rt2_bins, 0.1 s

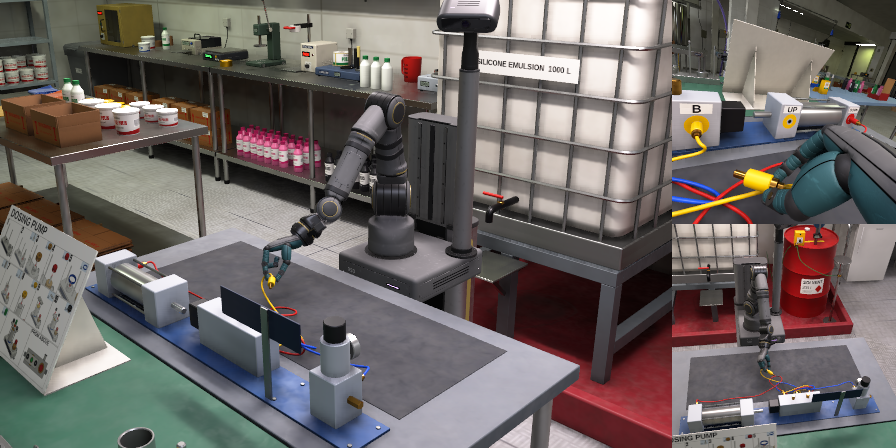R 515 25 963, 52 29 -81, 66 -73 16, 3, tips 13 28 104, 13 50 106, 5 37 53. Base. Camera 1543 1315 1696, -65 -68 -34, -72 70 -2

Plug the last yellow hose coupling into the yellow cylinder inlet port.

0 132 117 128 132 127 114 255 128 128 128 128 128 128 128 128 128 128 128 128
